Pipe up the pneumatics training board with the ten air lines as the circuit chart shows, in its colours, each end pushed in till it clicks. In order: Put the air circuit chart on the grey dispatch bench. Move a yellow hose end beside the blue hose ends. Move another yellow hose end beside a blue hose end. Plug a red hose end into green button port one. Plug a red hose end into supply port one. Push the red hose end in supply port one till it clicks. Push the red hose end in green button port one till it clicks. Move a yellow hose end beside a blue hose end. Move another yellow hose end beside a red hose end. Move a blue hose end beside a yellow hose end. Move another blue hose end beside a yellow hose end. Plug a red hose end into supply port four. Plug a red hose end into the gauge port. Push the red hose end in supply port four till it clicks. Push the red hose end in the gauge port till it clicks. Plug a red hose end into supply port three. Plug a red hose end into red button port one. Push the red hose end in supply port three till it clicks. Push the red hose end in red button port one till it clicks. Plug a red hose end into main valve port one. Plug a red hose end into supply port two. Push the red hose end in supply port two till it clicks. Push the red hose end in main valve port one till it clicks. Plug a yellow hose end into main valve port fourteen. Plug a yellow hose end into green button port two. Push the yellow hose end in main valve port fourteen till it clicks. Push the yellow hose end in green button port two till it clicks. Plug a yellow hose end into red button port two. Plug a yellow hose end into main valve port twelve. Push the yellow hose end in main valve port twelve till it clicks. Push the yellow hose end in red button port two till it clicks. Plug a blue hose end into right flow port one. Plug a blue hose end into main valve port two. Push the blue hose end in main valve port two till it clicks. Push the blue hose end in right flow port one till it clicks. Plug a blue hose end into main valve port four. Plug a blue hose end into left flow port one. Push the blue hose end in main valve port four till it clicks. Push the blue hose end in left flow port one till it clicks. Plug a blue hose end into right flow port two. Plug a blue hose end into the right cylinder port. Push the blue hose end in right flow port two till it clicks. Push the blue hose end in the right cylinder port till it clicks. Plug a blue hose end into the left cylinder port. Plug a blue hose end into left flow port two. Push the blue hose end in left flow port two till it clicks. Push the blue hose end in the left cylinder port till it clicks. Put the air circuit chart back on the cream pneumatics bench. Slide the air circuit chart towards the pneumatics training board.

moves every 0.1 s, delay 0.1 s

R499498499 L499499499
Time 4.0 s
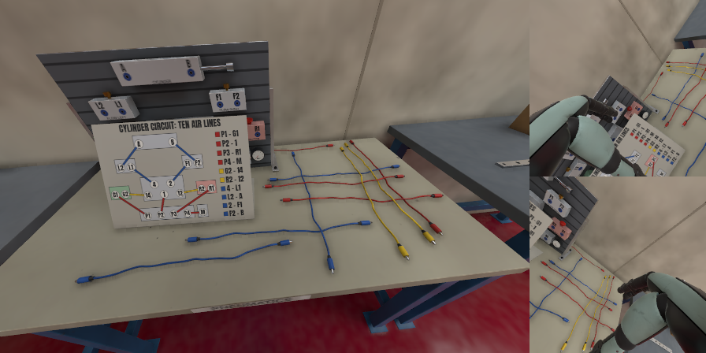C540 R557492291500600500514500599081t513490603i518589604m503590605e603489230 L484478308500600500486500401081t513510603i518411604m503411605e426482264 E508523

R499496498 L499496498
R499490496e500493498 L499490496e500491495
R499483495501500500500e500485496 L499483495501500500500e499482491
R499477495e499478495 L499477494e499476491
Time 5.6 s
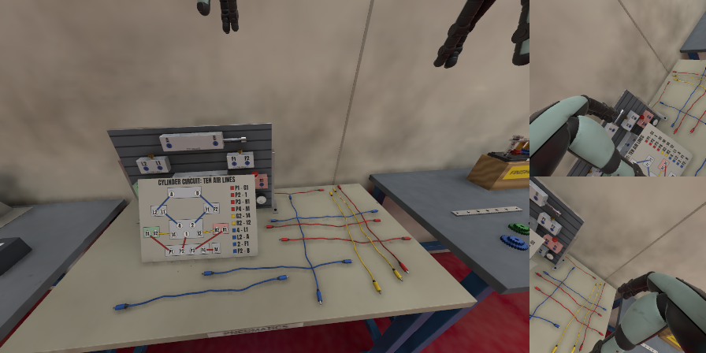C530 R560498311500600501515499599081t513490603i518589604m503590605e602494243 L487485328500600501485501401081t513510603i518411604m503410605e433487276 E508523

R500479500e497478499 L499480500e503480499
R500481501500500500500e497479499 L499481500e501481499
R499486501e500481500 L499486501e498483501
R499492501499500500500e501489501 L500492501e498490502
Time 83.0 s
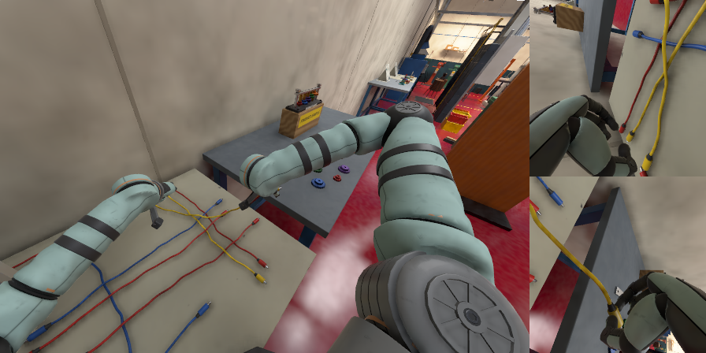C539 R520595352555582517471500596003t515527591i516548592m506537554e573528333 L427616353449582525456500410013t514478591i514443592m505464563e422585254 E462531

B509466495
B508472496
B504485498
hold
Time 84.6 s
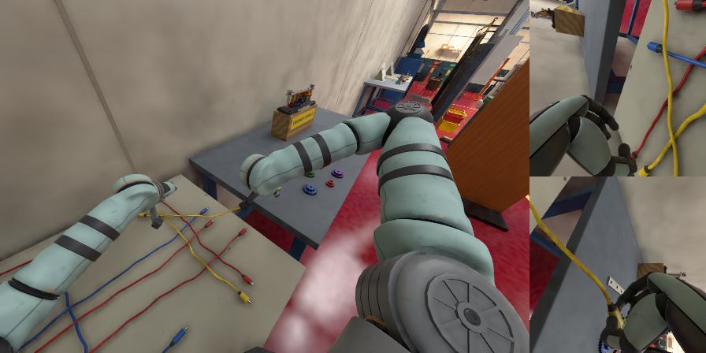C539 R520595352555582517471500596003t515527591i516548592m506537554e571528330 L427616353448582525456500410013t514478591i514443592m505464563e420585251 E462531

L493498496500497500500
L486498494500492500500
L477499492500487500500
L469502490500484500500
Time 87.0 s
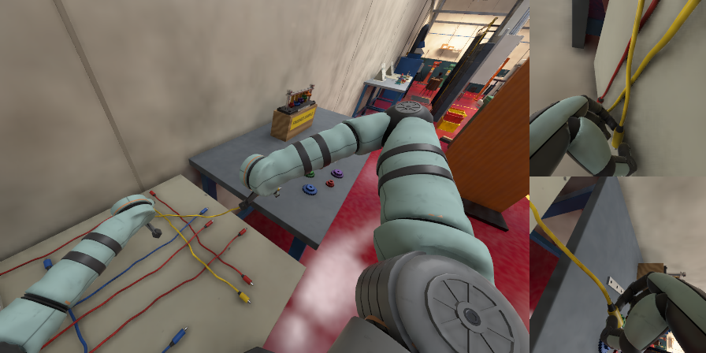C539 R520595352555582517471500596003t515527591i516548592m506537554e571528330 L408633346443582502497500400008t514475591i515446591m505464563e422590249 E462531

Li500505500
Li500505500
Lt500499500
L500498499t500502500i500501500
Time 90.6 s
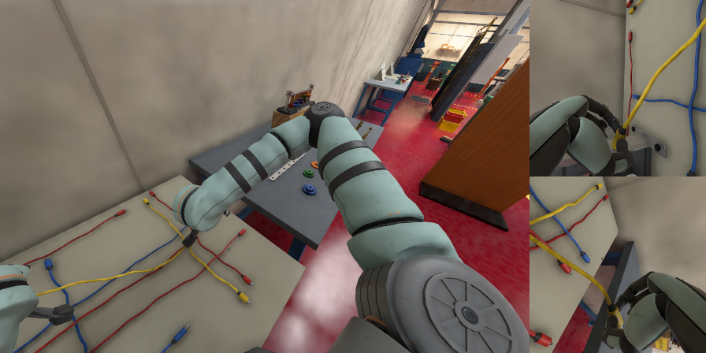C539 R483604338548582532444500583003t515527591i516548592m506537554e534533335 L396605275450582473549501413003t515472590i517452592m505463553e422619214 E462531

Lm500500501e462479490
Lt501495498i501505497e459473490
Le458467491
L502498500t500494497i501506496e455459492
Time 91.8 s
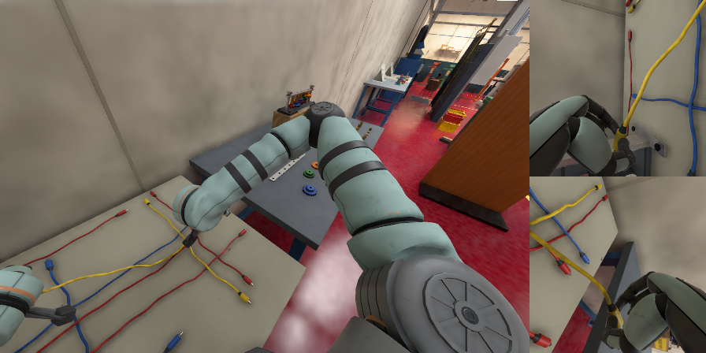C539 R483604338548582532444500583003t515527591i516548592m506537554e535533335 L396606275449582473549502413003t516473591i515452591m505463553e382568209 E462531

Lt500497498i501504498
Lt499497499m500500501
B496501501
B487503502
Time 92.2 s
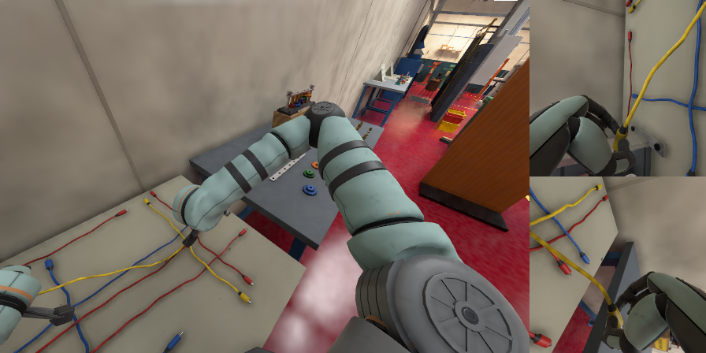C539 R483604338548582532444500583003t515527591i516548592m506537554e535533334 L396606275450582473549501413004t515473591i516452592m505463553e382567209 E462531

Li500503498m500500501 B475506504
B463509506
B453511508
B446513509
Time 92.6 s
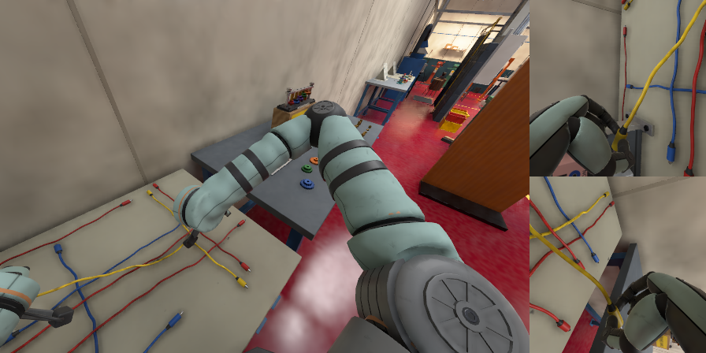C539 R484604337548582532444500583003t515527591i516548592m506537554e536532334 L396605274450582473549501413004t515473591i515452591m505463554e382567208 E462531

B442514509
B440514510
B440514510
B443514509
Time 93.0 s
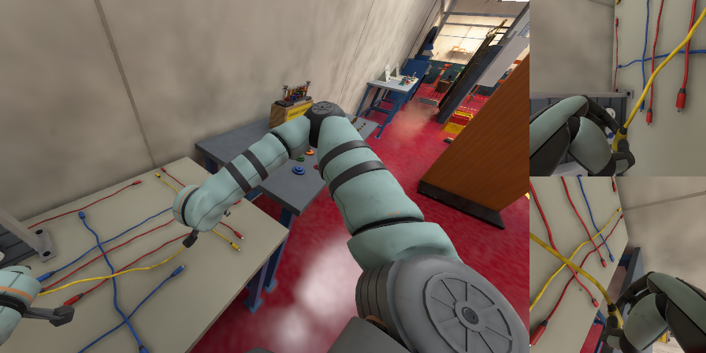C539 R483604338548582532444500583003t515527591i516548592m506537554e535533336 L396606275450582473549501413004t515473591i515452591m505463554e382568210 E462531

B448513509
B456510508
B466508505
B477506503
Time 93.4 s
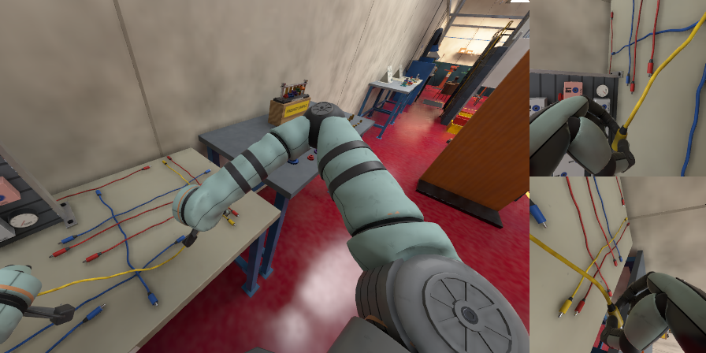C539 R482603339548582533443500582003t515527591i516548592m506537554e534534337 L395606276450582473549502413004t515473591i515452591m505463554e381568211 E462531

B489503502
B497504502
B499512504
B498522507
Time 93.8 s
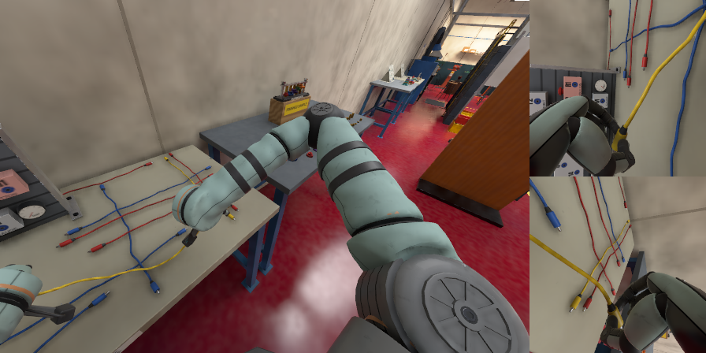C539 R482604338548582532444500583003t515527591i516548592m506537554e534533335 L395606276450582473549501413004t515473591i515452591m505463554e381568210 E462531

B496531510
B495540513
B493549515
B492555517
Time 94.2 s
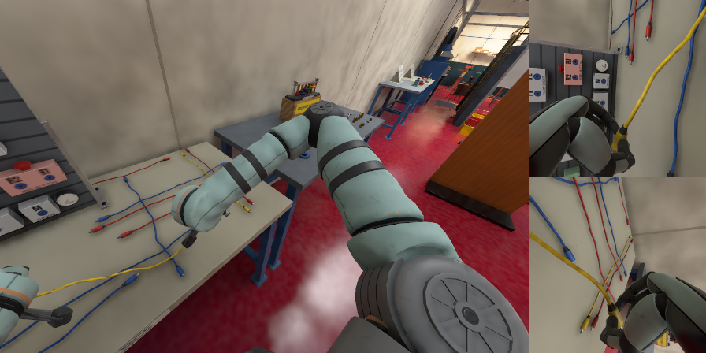C539 R483604338547582532443500583003t515527591i516548592m506537554e534533335 L396605275450582473549501413004t515473591i515452591m505463554e381568208 E462531

B491560519
B491563521
B490565521
B490566521
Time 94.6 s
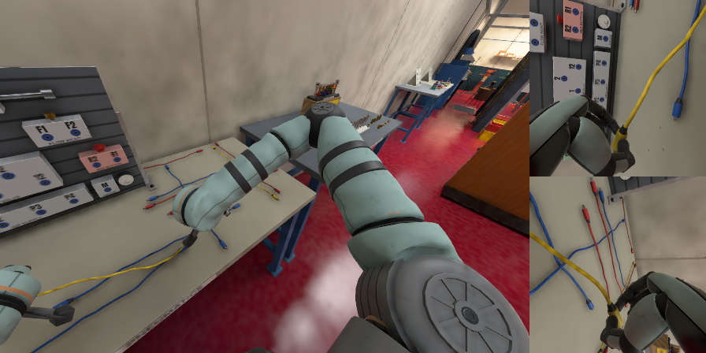C539 R483604338548582532444500583003t515527591i516548592m506537554e538533337 L396606275450582473549501413004t515473591i515452591m505463554e384568213 E462531

B490565521
B491562520
B492557518
B492552516
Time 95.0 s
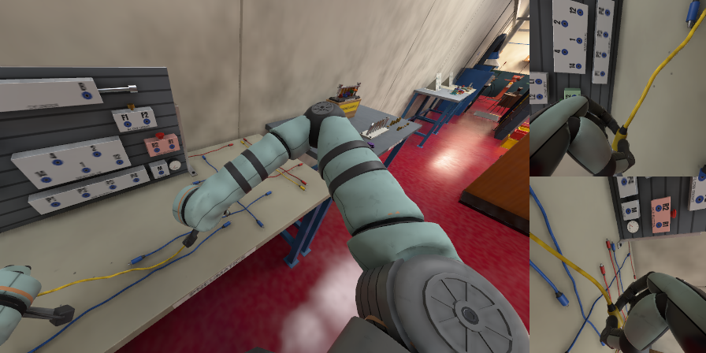C539 R483604338548582533444500583003t515527591i516548592m506537554e536533336 L396606276450582473549501413004t515473591i515452591m505463554e383568210 E462531

B493544514
B495536512
B497527509
B498518506
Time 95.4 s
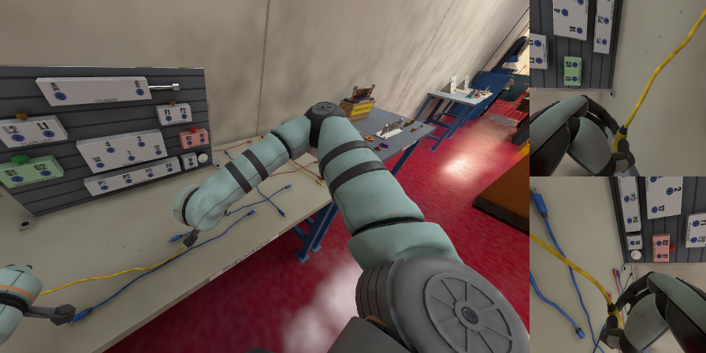C539 R483604339548582533444500583003t515527591i516548592m506537554e536533336 L396606276450582473549502413004t515473591i515452591m505463554e383568211 E462531

hold
hold
hold
hold
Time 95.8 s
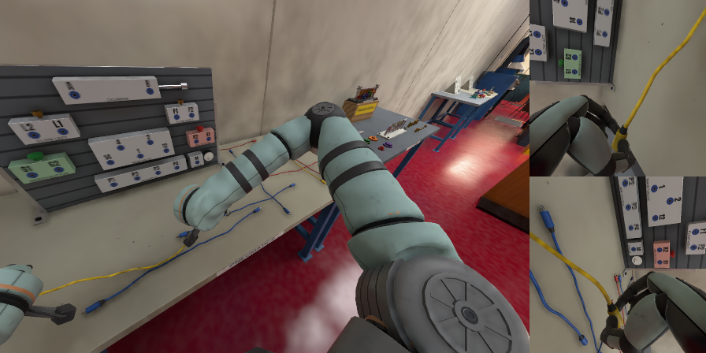C539 R483604338548582532444500583003t515527591i516548592m506537554e535533335 L396606275450582473549501413004t515473591i515452591m505463554e382568209 E462531

hold
hold
hold
hold
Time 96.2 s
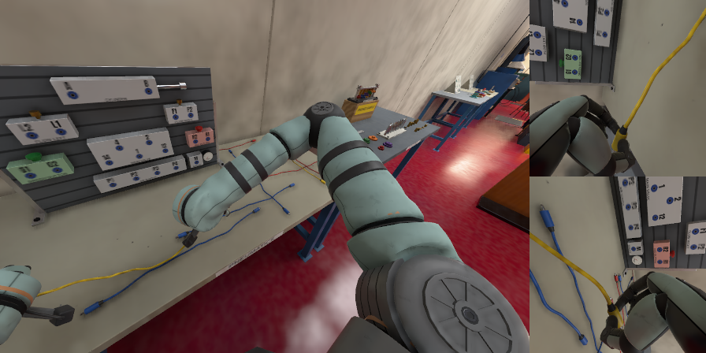C539 R483604338548582532444500583003t515527591i516548592m506537554e535533335 L396606275450582473549501413004t515473591i515452591m505463554e382568209 E462531

hold
R501497499 L502496499
R501490499e499489497 L501490499e501490499
R501481498e499477493 L501482499e504480498
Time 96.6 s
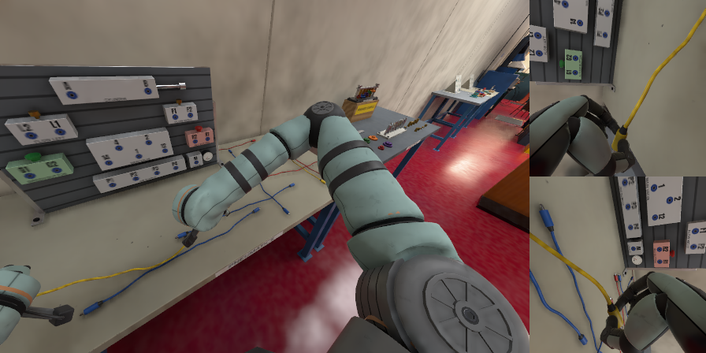C539 R483603338548582532444500583003t515527591i516548592m506537554e535532335 L396605275450582473549501413004t515473591i515452591m505463554e382567209 E462531

R501474498501500501500e500471491 L502474498501500501500e505474496
R502472498e501471491 L503471497e505474496
R501473498e501474492 L502473499e505476497
R500478500e501478494 L500478500e505480497
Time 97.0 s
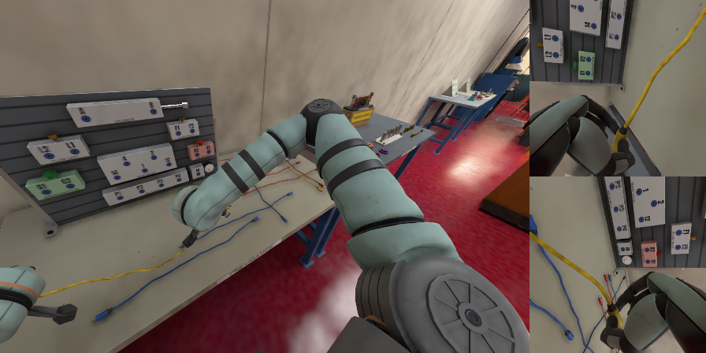C537 R479603342547582534443499582003t515527591i516548592m506537554e531531336 L393604279449582474550503413004t515473591i515452591m505463554e380567212 E462531

R500482501e500481495 L500482500e505483497
R500482500e501481495 L501482500500500499500e505484497
R500482499e500482495 L501482500e505485497
R501487499499500500500e499485496 L501487499e506489497
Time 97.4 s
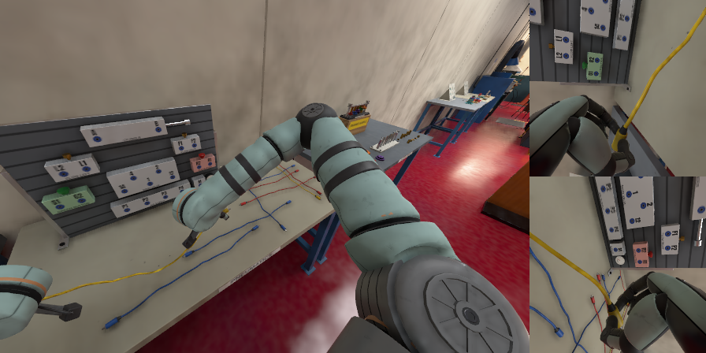C535 R476604346547582533443499582003t515527591i516548592m506537554e529531337 L390606283450582473550502413004t515473591i515452591m505463554e379568214 E462531

Re498493498 L501494499500500500500e505497498
hold
hold
hold
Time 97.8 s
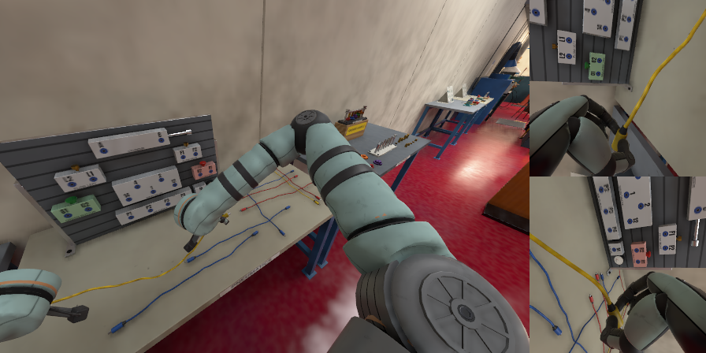C535 R475608348547582532443500582003t515527591i516548592m506537554e527532338 L388610285450582473550501413004t515473591i515452591m505463554e380571215 E462531

hold
hold
R501498498 L501498498t500496498i500503499
R501504499 L499503498
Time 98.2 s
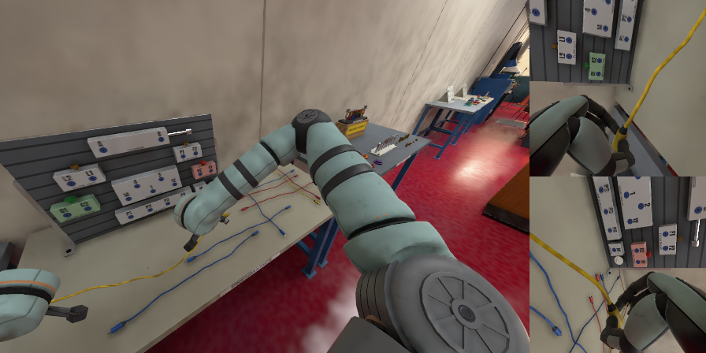C535 R475608348547582532443500582003t515527591i516548592m506537554e527532338 L388609285450582473550502413004t515473591i515452591m505463554e380571215 E462531

R500511500500499500500 L496510498500499500500
R498520502 L492519496499497500500
R497528503500499500500 L490526494499496500500
R497535502501498500500t500505497m500500501 L487532493500495500500
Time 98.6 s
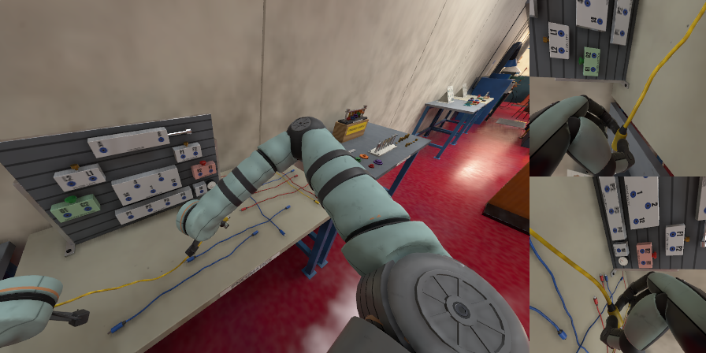C535 R474617349547582533442501582003t515527591i516548592m506537554e524538339 L385618283451582470553500415003t515473590i515452592m505463554e380575213 E462531

R497538502t500506497 L486535493500495500500
R497538502500498501500t501507497i501495497m500500499 L487535493500496500500i501504498
R498537502t501507497i501494497 L489535493500497500500t501495498i501505498
R499536501t501508496i501493496m500501498 L491534494500498500500t501494497m500500499
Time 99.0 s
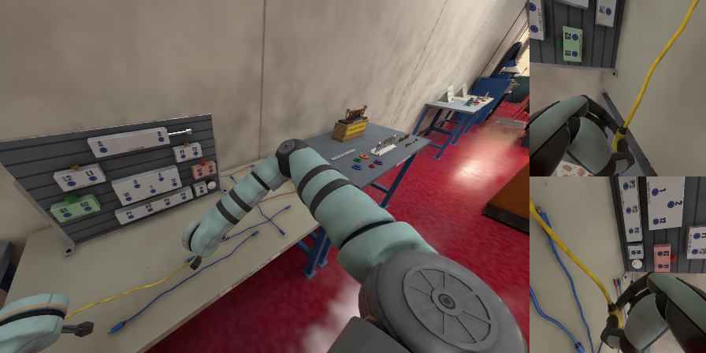C535 R472634351547582534441500580003t515527590i516548592m506537554e521552339 L379635281454582466559500419003t515473590i515452592m505463554e382582210 E462531

R499534501500499501500i501492496 L493533495500498500500t501493497i501506497e504511500
R499532501 L495531497i501507497e505510502
R500529500 L498528498t500492496i501508496e505511502
R501524500 L499524498e505510502
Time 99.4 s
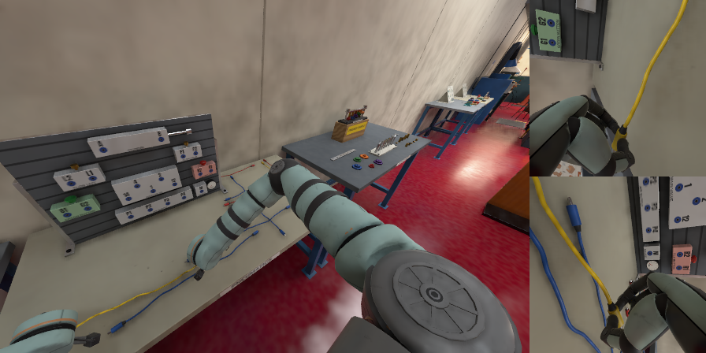C535 R471649351546582534440500580003t515528590i516548592m506538553e518563337 L376649279454582465561500420003t515473590i515452592m505463553e384587210 E462531

R501520500 L500520498e505509502
R501515499t501507497i501493496 L501515499t501495498i501505497m500499499e504507503
R501511499t500505498i500495498 L501511499t501497499i501503498e503505503
R501508499t500504498i500496498m500500501 L501507500m500500501
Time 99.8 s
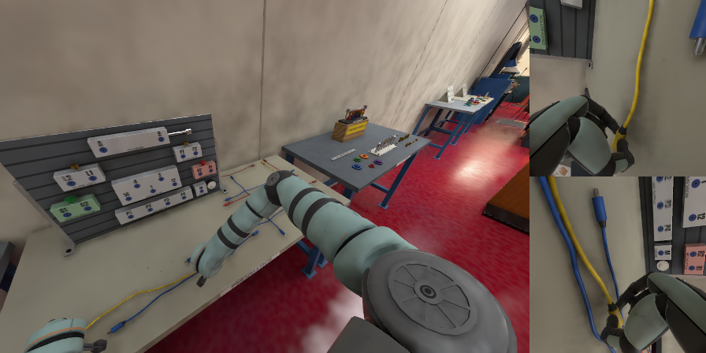C535 R471657351546582535440500580003t516527590i515548592m506538553e516569336 L375657279454582465560500420003t515473590i515452592m505462553e386590211 E462531

R501504499m500499501 L501503500
Rm500499502
L501499499
hold
R500499500
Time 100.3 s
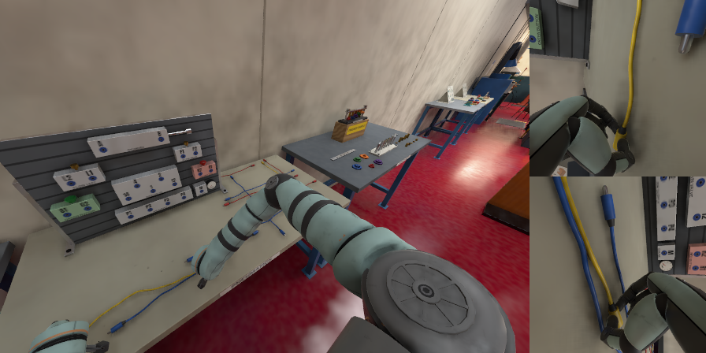C535 R471659351546582535440500580003t515527590i515548592m506537554e516570336 L376659279454582465560500420003t515473590i516452592m505462554e386591211 E462531

hold
hold
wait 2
R502498500 L501498500
hold
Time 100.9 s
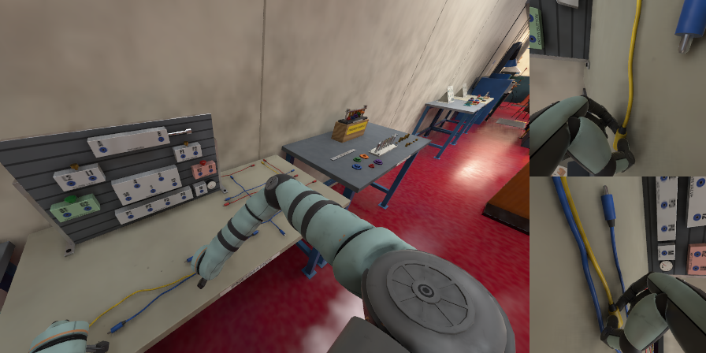C535 R471659351546582535440500580003t515527590i515548592m506537555e516570336 L376659279454582465560500420003t515473590i516452592m505462554e386591211 E462531

hold
L501498500
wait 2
R501498499t500502499i500498499 Lt500498499i500502499
R500498499t500501500i500499500 L500497499t500499500i500501500
R500498499t500499500i500501500 Lt500501500i500499500
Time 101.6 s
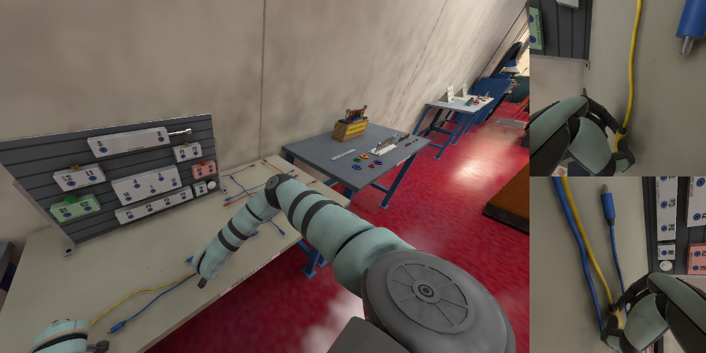C535 R472659351546582535440500580003t515527590i515548592m506537555e516570336 L376659279454582465560500420004t515473590i516451592m505462554e386591211 E462531

Rt500498500i500502500 Lt500502500i500498500
Rt500498500i500502500 Lt500503500i500498500
R501497499t500497500i500503500 L501497499t500503500i500497500
R501493499t499494500i499508499m500500503 L501493499t499505500i499493499m500501503
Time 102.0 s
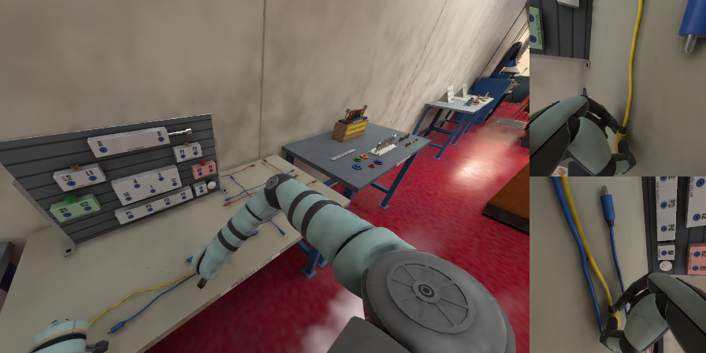C535 R471658351546582535440500580006t515525591i515550593m506537555e516570336 L375658279454582465560500420007t515475590i515449592m505462554e386591211 E462531

R501487499t499497500i499507499m500500505 L501487500t499503500m500500505
R500480499m500500505 L502479500m500501506
R501475500500500499500i500501500m500500504e501481503 L501474499500500501500m500500505
R501477500m500500503 L501477499
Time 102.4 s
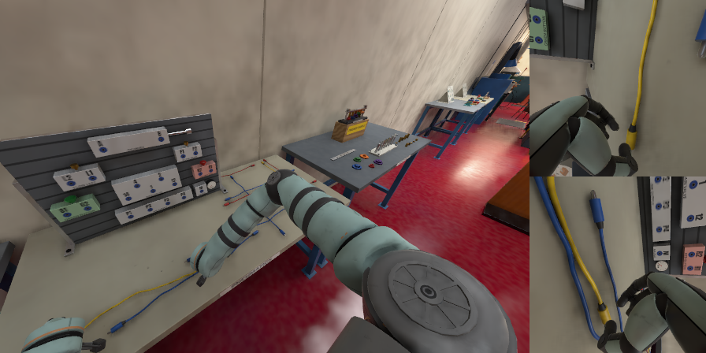C535 R471652351546582535440500580013t514521591i514557592m506537559e517564337 L376652279454582466560500420013t514479590i514443591m505463559e384588210 E462531

R500483499 L501484499m500500502
R501490499 L500491499
L500496500500500500500
hold
